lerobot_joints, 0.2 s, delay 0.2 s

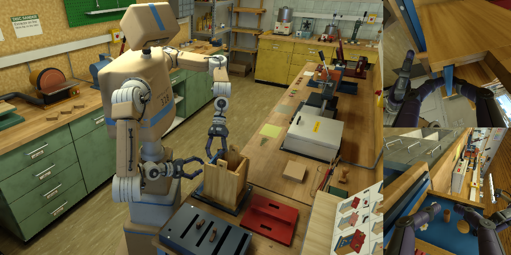R joints 14 48 -111 120 69 -5 9, 270 -146 62, 82 52 -24, 12 26 96, 22, tips 0 -19 146, 0 19 146. L joints 89 -7 -104 81 -37 4 -27, 332 -171 138, -5 -63 -77, 89 -38 25, 4, tips 0 11 144, 0 -10 144. Torso joints 611. Base. Camera 353 -1064 813, -12 85 -51, 99 14 1
{"right_j1.pos": 14.3, "right_j2.pos": 47.7, "right_j3.pos": -111.2, "right_j4.pos": 119.7, "right_j5.pos": 68.8, "right_j6.pos": -5.5, "right_j7.pos": 9.0, "right_grip.pos": 17, "right_thumb_x.pos": 0.0, "right_thumb_y.pos": -19.3, "right_thumb_z.pos": 145.7, "right_index_x.pos": 0.0, "right_index_y.pos": 19.0, "right_index_z.pos": 146.4, "left_j1.pos": 89.3, "left_j2.pos": -7.4, "left_j3.pos": -104.2, "left_j4.pos": 81.4, "left_j5.pos": -36.6, "left_j6.pos": 4.1, "left_j7.pos": -27.1, "left_grip.pos": 3, "left_thumb_x.pos": 0.0, "left_thumb_y.pos": 10.7, "left_thumb_z.pos": 144.5, "left_index_x.pos": 0.0, "left_index_y.pos": -9.7, "left_index_z.pos": 144.5, "t1.pos": 611.4, "forward.pos": 0.0, "left.pos": 0.0, "turn_left.pos": 0.0}

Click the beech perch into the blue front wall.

{"right_j1.pos": 16.9, "right_j2.pos": 49.4, "right_j3.pos": -110.2, "right_j4.pos": 119.0, "right_j5.pos": 66.3, "right_j6.pos": -6.6, "right_j7.pos": 12.4, "right_grip.pos": 18, "right_thumb_x.pos": 0.0, "right_thumb_y.pos": -19.4, "right_thumb_z.pos": 145.6, "right_index_x.pos": 0.0, "right_index_y.pos": 18.5, "right_index_z.pos": 146.4, "left_j1.pos": 89.3, "left_j2.pos": -7.3, "left_j3.pos": -104.2, "left_j4.pos": 81.5, "left_j5.pos": -36.5, "left_j6.pos": 3.9, "left_j7.pos": -27.1, "left_grip.pos": 0, "left_thumb_x.pos": 0.0, "left_thumb_y.pos": -15.1, "left_thumb_z.pos": 129.5, "left_index_x.pos": 0.0, "left_index_y.pos": 24.5, "left_index_z.pos": 122.5, "t1.pos": 611.4, "forward.pos": 0.2, "left.pos": 0.2, "turn_left.pos": 0.0}
